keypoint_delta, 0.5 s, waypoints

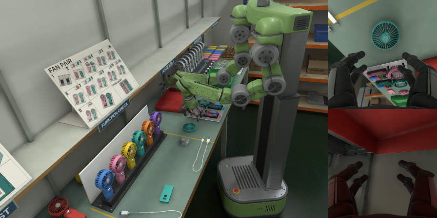R -71 836 1784, -45 53 72, -79 13 -59, 82, tips 18 -53 147, 18 45 146, -18 45 146, -18 -45 146. L 99 827 1264, 18 96 19, -70 -1 71, 85, tips 18 53 147, 18 -48 147, -18 -46 147, -18 47 147. Base. Camera 913, -5 51 86, 99 10 0

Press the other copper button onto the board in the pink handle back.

R469505562441574404535553416t500518488i500477484m500478484r500523484 L473504435500503474482500533t500484500i500512500m500510500r500489500 B500500500
